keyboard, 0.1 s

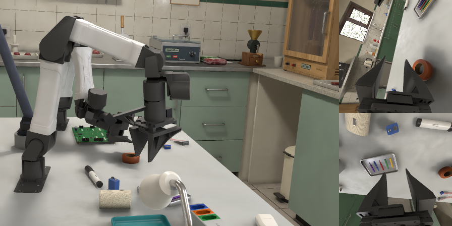R -45 378 1162, 9 99 8, -66 0 75, 50. L -95 386 1396, 88 15 -46, -24 96 -13, 50. Camera 1277, 1 22 98, 100 -6 0

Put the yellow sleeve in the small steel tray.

esc
